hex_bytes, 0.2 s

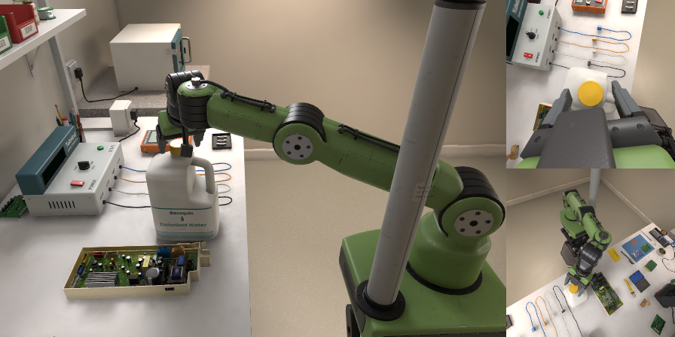R -179 455 818, -23 82 52, 92 0 40, 76. Camera 727, 0 54 84, 100 0 0

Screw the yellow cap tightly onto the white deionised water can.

81F7FD7C68067FD7F2005
